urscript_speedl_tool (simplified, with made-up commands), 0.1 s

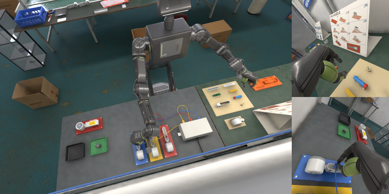R -128 936 163, -4 99 -15, -100 -3 6, 0, tips 15 39 123, 16 54 124, 6 43 74, -10 40 66, -21 39 59. L 694 882 555, 23 95 -23, -92 29 26, 16, tips 15 -25 124, 15 -69 125, 6 -43 74, -10 -40 66, -21 -39 60. Base. Camera 1043, -6 87 49, 100 7 0

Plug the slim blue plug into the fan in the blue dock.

right: speedl(in_tool([-0.005, 0.000, 0.017, 0.00, 0.00, 0.00]), a=5)
right: rq_move(255)
right: set_thumb([0.021, 0.130, -0.067])
right: set_index([0.024, -0.137, -0.066])
right: set_middle([-0.001, 0.002, -0.031])
right: set_ring([0.000, -0.003, -0.023])
right: set_little([-0.002, 0.000, -0.027])
left: speedl(in_tool([0.000, 0.000, 0.000, 0.00, 0.00, 0.00]), a=5)
left: rq_move(213)
left: set_thumb([0.000, 0.000, 0.000])
left: set_index([0.000, 0.000, 0.000])
left: set_middle([0.000, 0.000, 0.000])
left: set_ring([0.000, 0.000, 0.000])
left: set_little([0.000, 0.000, 0.000])
set_base([0.000, 0.000, 0.00])
